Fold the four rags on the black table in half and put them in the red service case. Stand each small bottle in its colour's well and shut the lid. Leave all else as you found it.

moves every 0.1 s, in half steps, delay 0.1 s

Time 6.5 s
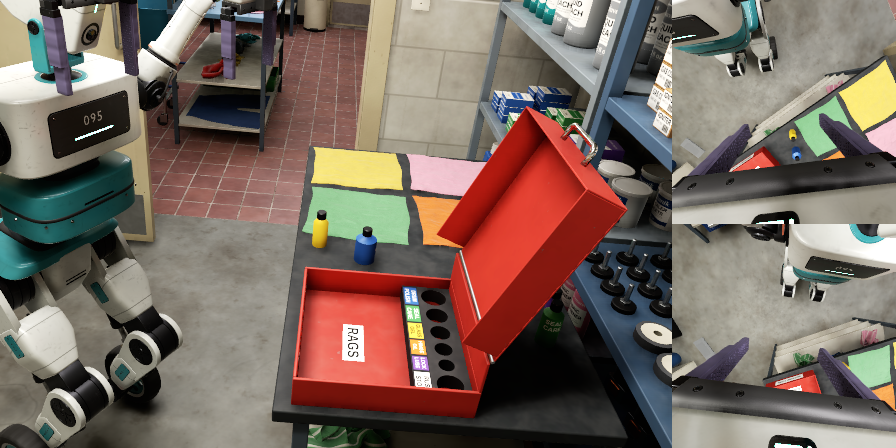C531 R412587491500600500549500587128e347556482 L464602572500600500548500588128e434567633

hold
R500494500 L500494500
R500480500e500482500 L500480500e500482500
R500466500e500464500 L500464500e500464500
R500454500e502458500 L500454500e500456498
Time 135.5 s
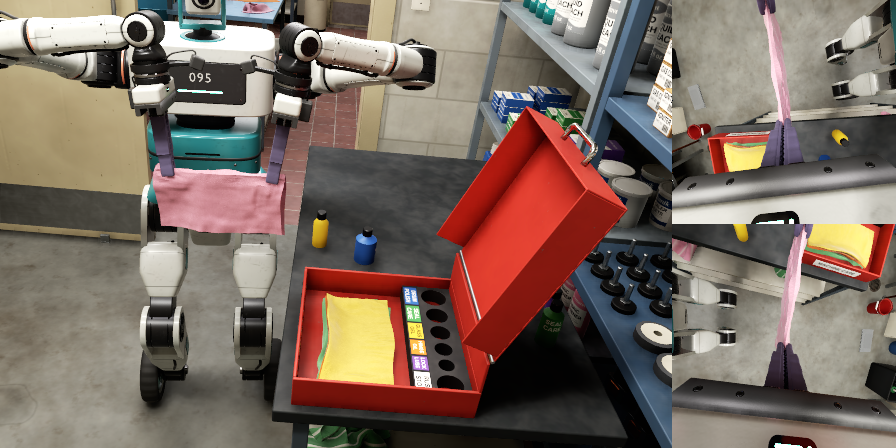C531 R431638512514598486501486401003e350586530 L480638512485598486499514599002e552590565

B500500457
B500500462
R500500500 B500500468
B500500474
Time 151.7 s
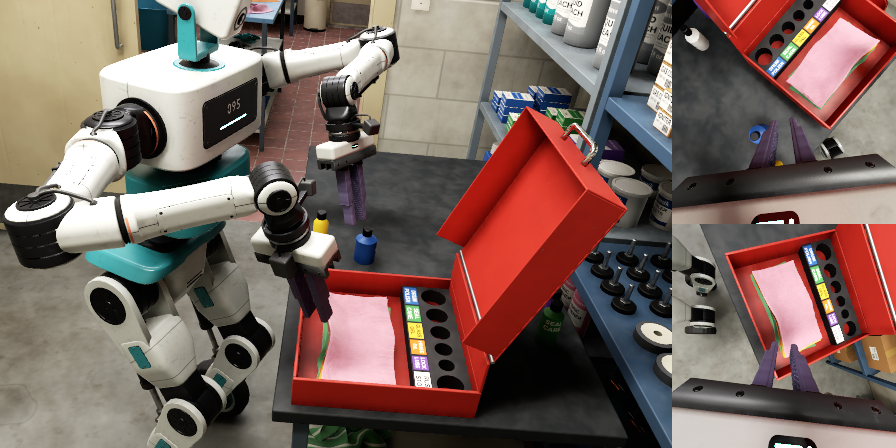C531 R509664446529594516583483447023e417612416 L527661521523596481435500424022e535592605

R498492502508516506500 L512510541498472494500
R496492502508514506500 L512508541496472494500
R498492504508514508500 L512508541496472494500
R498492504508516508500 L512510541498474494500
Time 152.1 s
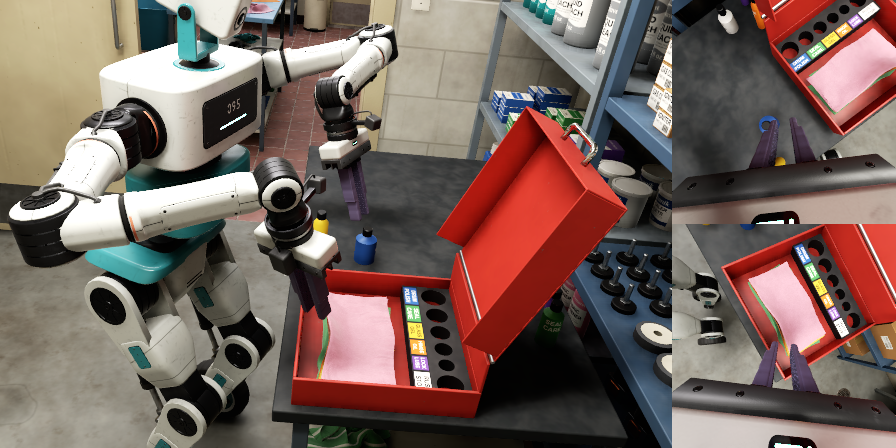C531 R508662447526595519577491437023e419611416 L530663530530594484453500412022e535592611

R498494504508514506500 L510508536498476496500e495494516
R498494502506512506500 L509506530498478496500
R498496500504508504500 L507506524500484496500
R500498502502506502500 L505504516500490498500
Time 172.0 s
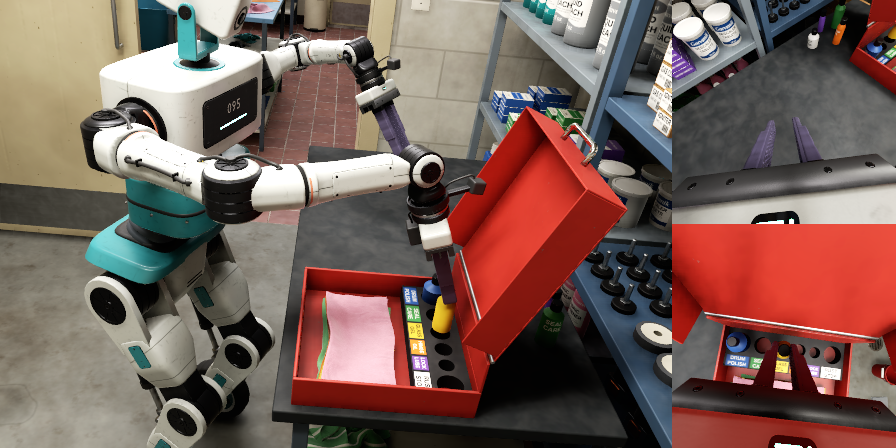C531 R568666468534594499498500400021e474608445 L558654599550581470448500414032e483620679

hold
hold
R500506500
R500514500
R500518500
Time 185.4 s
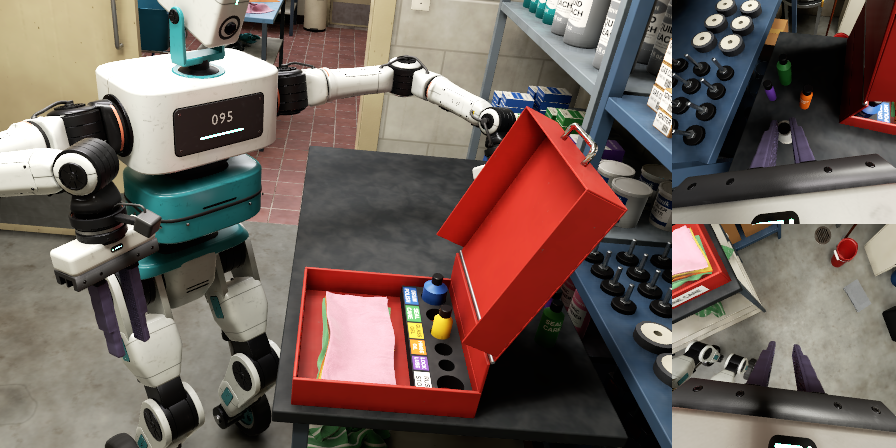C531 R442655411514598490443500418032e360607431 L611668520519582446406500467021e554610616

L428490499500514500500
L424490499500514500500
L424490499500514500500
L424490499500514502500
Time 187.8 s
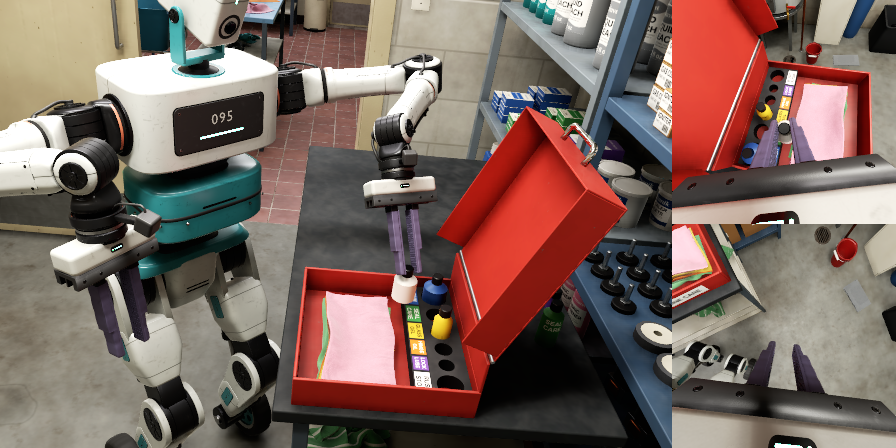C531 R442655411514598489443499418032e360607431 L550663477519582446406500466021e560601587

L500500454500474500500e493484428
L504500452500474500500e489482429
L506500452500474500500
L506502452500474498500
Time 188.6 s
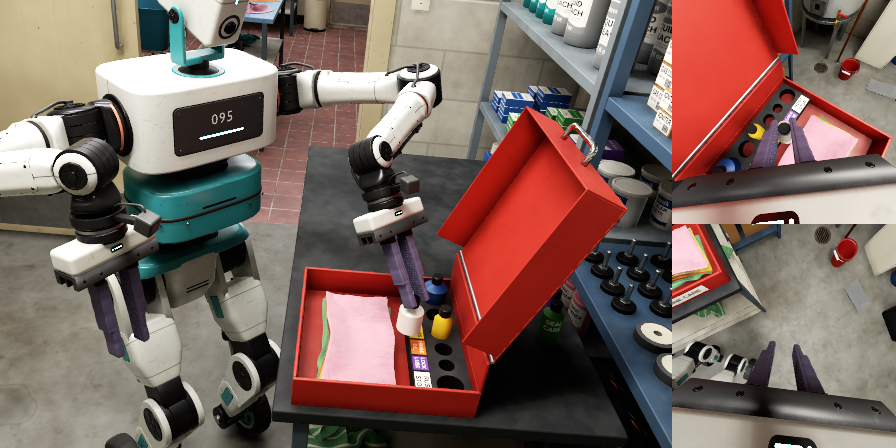C531 R442655411514598489443499418032e360607431 L552663456539582458427500432021e554597555

L504500452498474500500
L504500452498474500500
L504500452500476498500
L504502454500476498500
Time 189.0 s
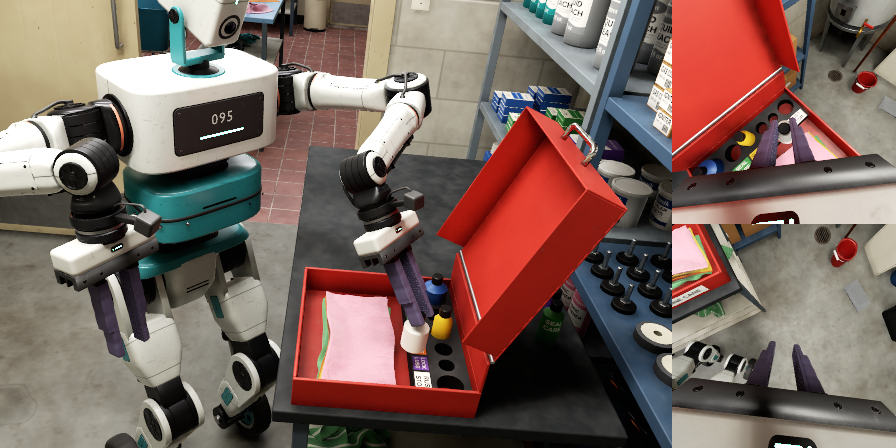C531 R442655411514598489443499418032e360607431 L553663445546582467443500418021e547598540

L506502454498474500500
L514502459498474500500
L535506471500476500500
L557510484500480498500
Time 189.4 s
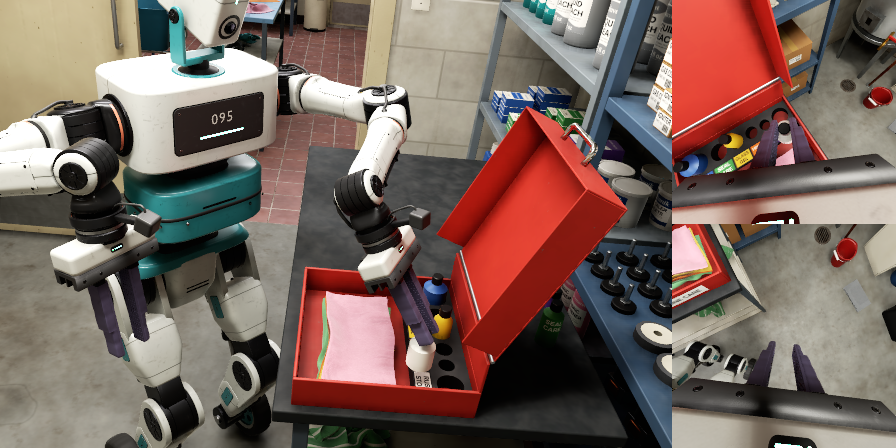C531 R442655411514598489443499418032e360607431 L556664436552582477460500408021e535601526

L558514492498484498500
L550518494498486498500
L532518495
L518518499500498500500
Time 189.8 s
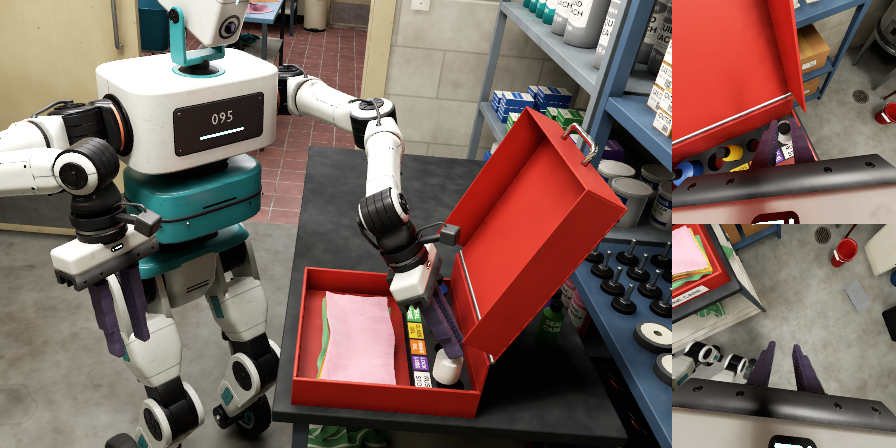C531 R442655411514598490443499418032e360607431 L567668434555582484472500404021e530606520

L508510500
hold
hold
L500508500
L502516500
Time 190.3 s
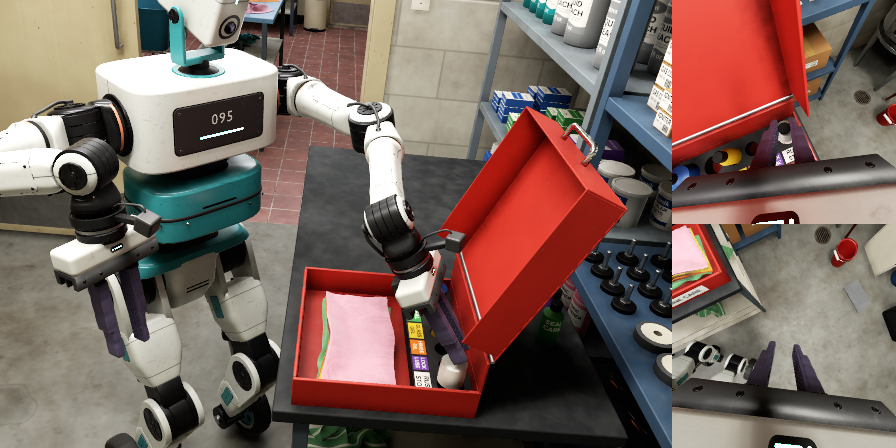C531 R442655411514598490443500418032e360607431 L569670434555582484472500404021e529608520

L502518500
L500516498
hold
hold
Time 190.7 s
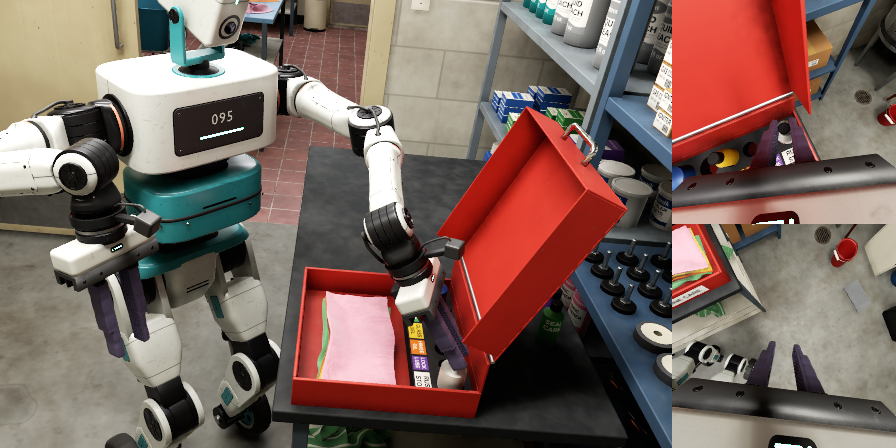C531 R442655411514598490443500418032e360607431 L569673434555582484472500404021e529610519

hold
L500504502
L500508502
L500514500
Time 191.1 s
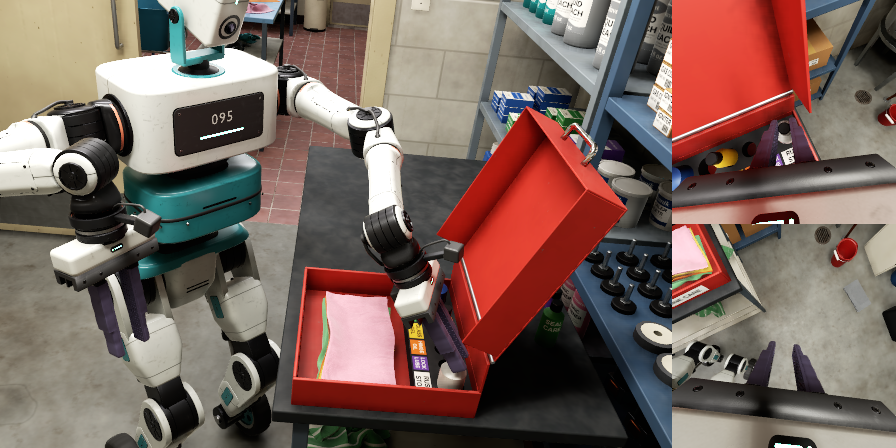C531 R442655411514598490443500418032e360607431 L569674434555582484472500404021e529611519

L500516500
L500518500
L500518500
L500514500
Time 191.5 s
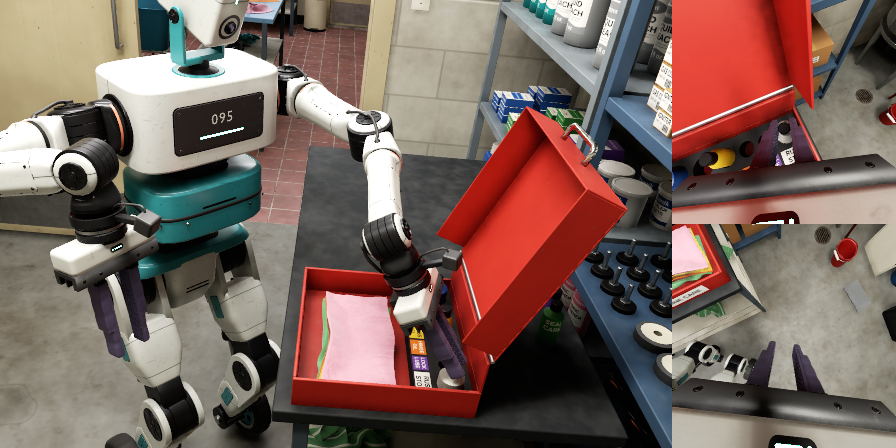C531 R442655411514598490443500418032e360607431 L569678434555582484472500404021e529612519

L500510500
hold
hold
L500504500500498500510
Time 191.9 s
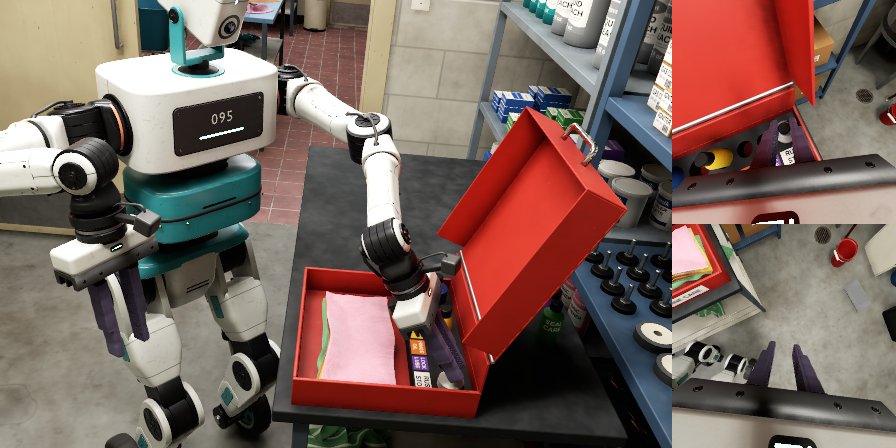C531 R442655411514598490443500418032e360607431 L569680434555582484472500404021e528614519

L500504500500498500509
hold
hold
hold
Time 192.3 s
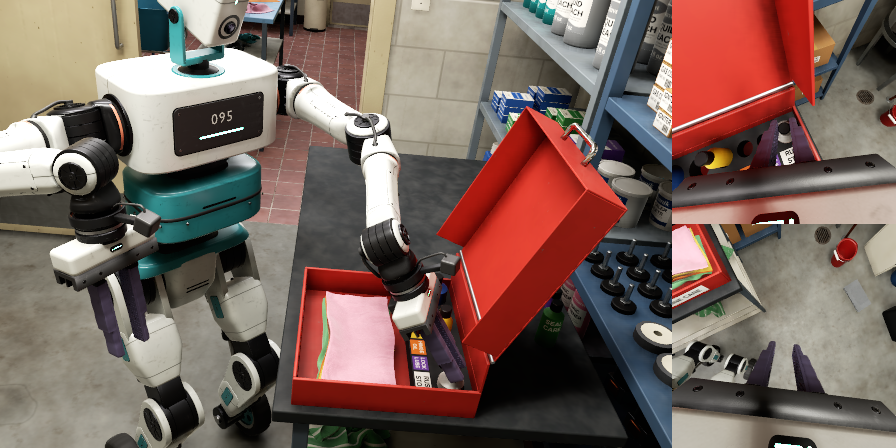C531 R442655411514598490443500418032e360607431 L569680434555582484472500404028e528614519

hold
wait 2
L494488502
L486474503
L478458507
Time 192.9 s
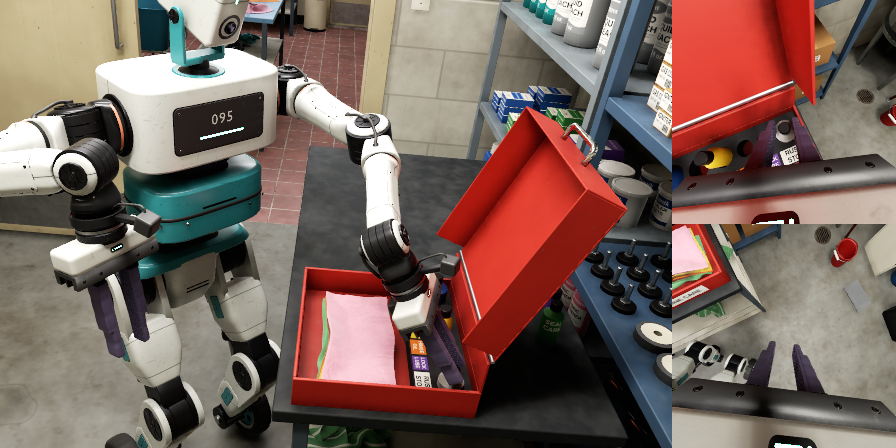C531 R442655411514598490443500418032e360607431 L569679434555582484472500404030e528613519

L472450511500502500500
L469452519500508500500
L473462527500514500500
L481476535498520498500
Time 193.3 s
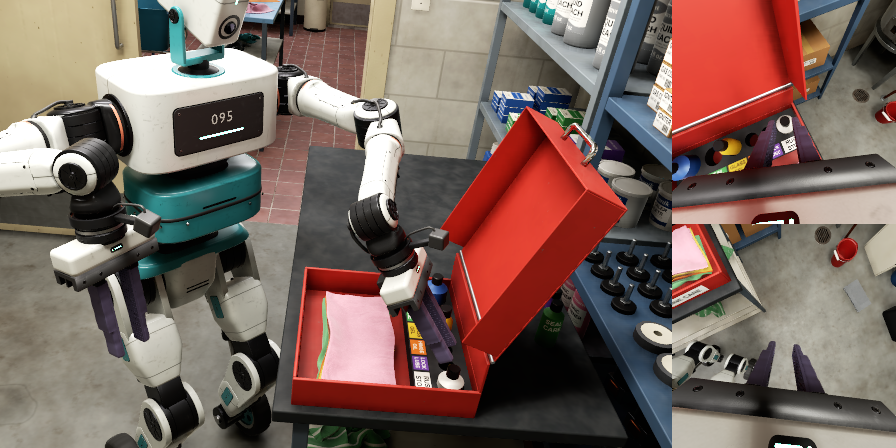C531 R442655411514598490443500418032e360607431 L563669436555582482470500405030e533606523

L486490543498526498500
L490498548500530498500
L488498546500530498500e547480570
L486498545500528500500e539482566
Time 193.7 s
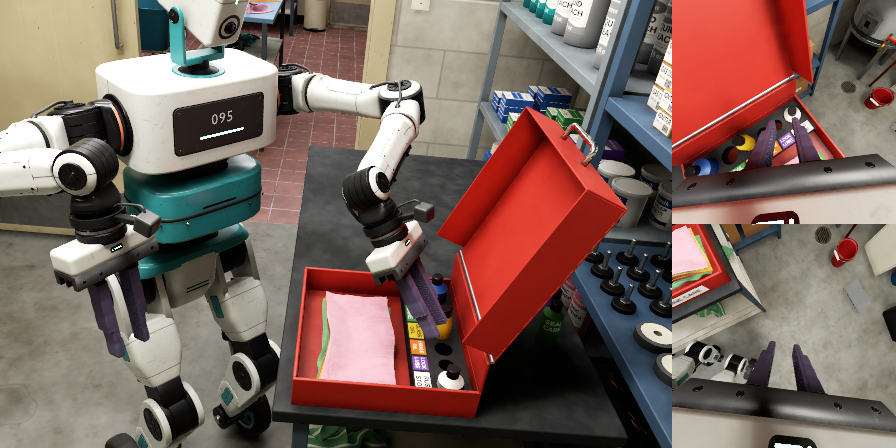C531 R442655411514598490443500418032e360607431 L559666445552580471452499412030e545601537

L486496547498528500500
L486498547498530498500
L486496547498530498500
L486498547500530498500
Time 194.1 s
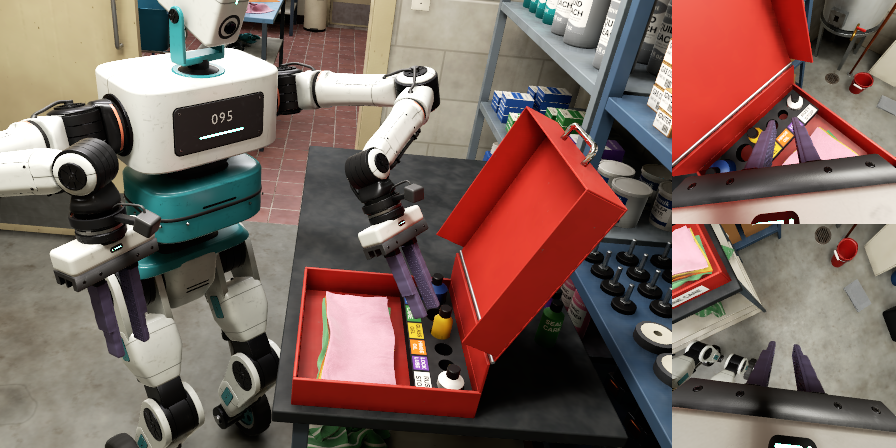C531 R442655411514598490443500418032e360607431 L556665456545579458433499425030e553598552

L486498545500530498500
L486496545498530498500
L486496547498528498500
L490498550498528498500e509502580
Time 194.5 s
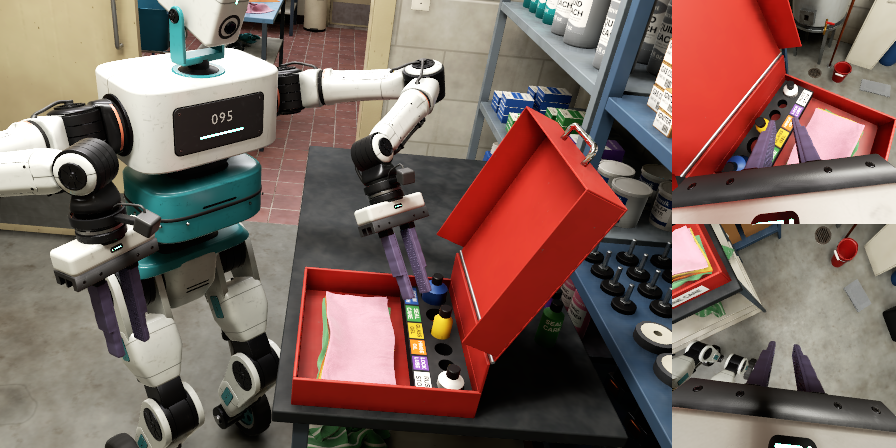C531 R442655411514598490443500418032e360607431 L553664466536577447418499443030e559599569

L492498550496530498500
L496500552496530498500
L502500554494528498500
L504500556492528498500
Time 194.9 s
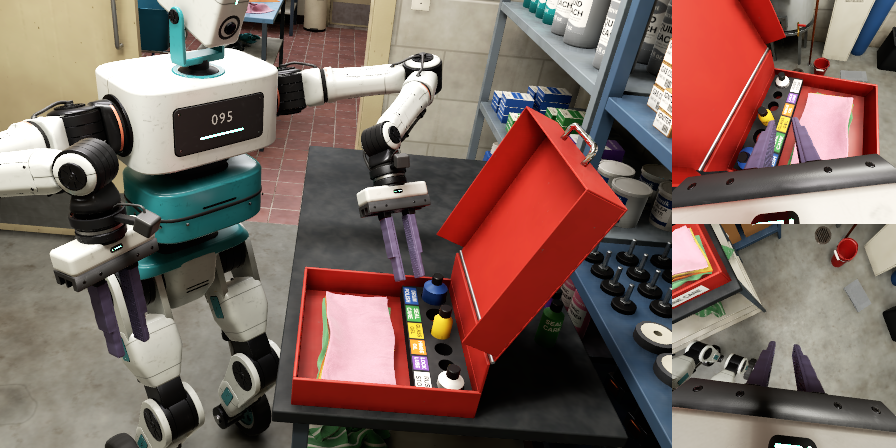C531 R442655411514598490443500418032e360607431 L551664478525575438407500463030e560601589

L504502558494528498500
L503502564496526500500
L505502570498522500500
L507502578498520500500
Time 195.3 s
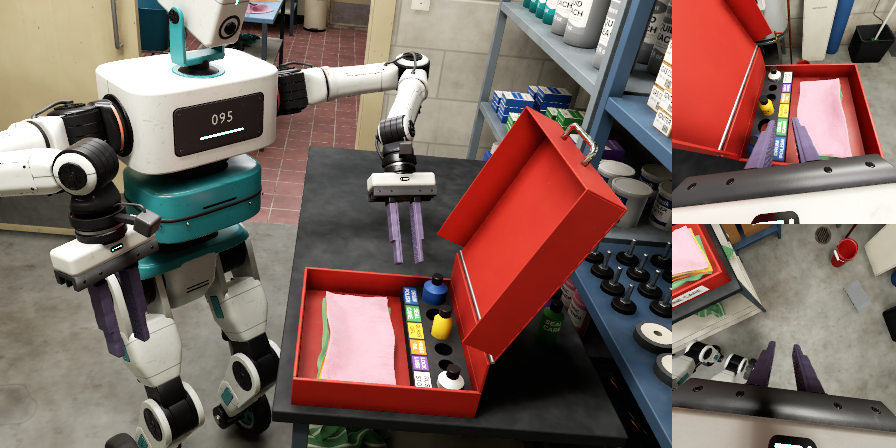C531 R442655411514598490443500418032e360607431 L552664491512571431401500483030e555607612

L511502583500518500500
L521502577500514500500
L533500565500510498500
L554502554502506498500
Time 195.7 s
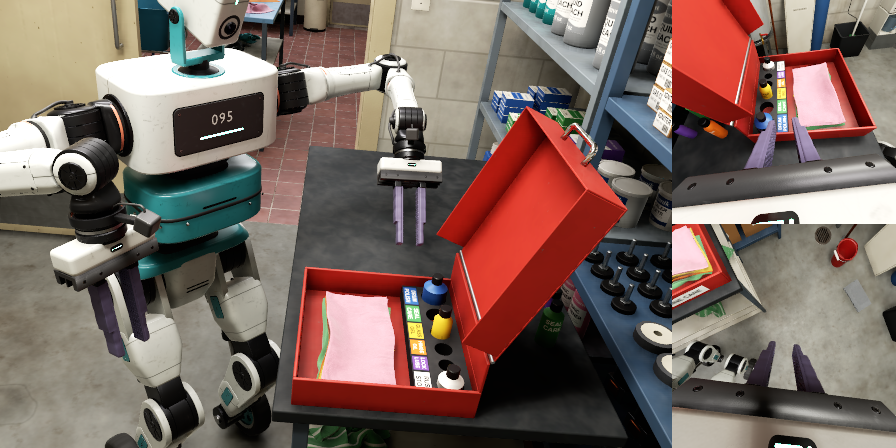C531 R442655411514598490443500418032e360607431 L555664509503570429400500496030e544614631

L570500543
L579498533
L581498527
L584498513500496500500
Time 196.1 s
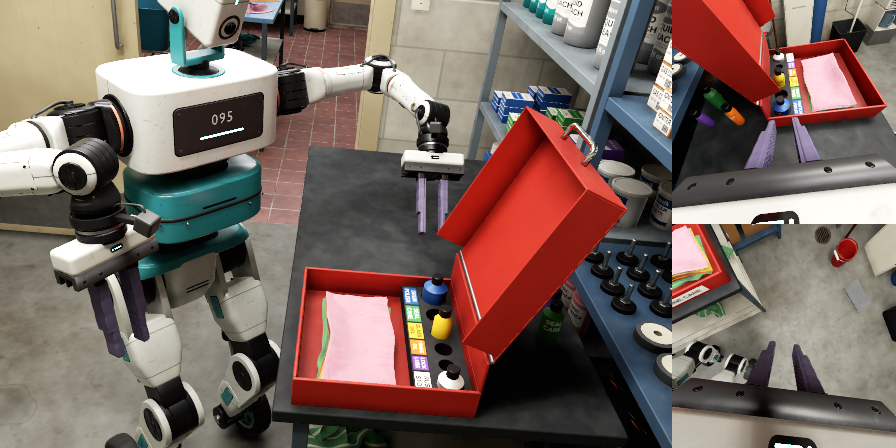C531 R442655411514598490443500418032e360607431 L569664519501570429400500498030e540617636

L586500502500492500500
L588498496502490500500
L588498494502490498500
L588498494500490498500e526482461
